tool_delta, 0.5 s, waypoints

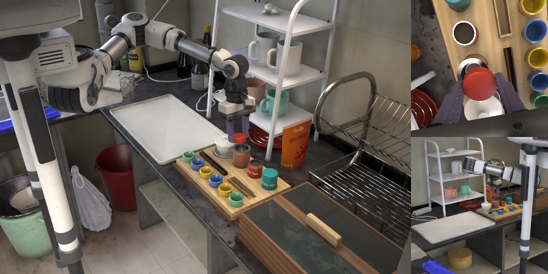R 99 646 1090, 7 99 -11, -84 -1 -55, 46. Base. Camera 784, 0 51 86, 100 1 0

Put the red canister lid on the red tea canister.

R568489543500502500490 B499499500
